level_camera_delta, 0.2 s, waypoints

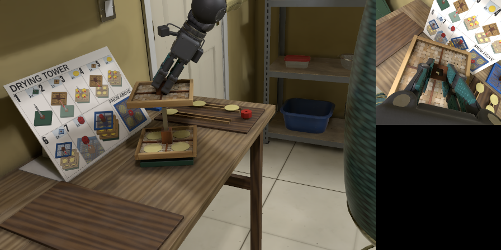R -91 331 992, -58 82 2, 3 -1 100, 30. Camera 560, -3 43 90, 100 7 0

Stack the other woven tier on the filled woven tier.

R500524501500500500490
